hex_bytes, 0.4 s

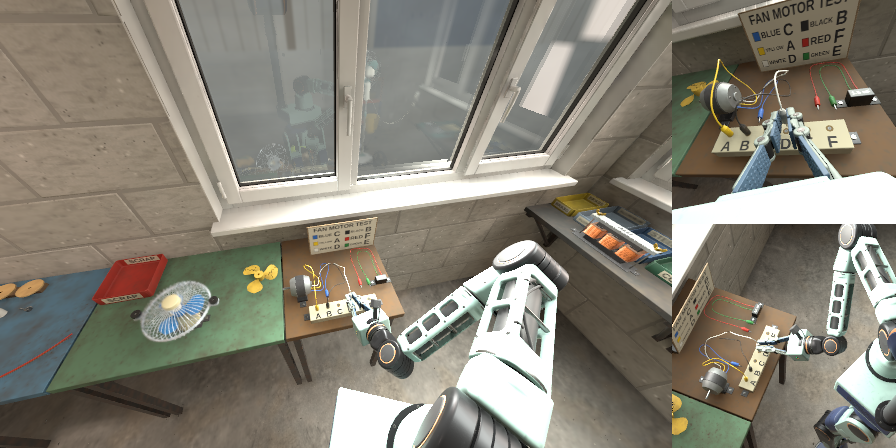R 57 744 403, -31 48 82, 93 -3 37, 12. Base. Camera 1582, 0 68 73, 100 0 0

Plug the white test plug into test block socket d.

7B57D680E81188080FFFF800800800
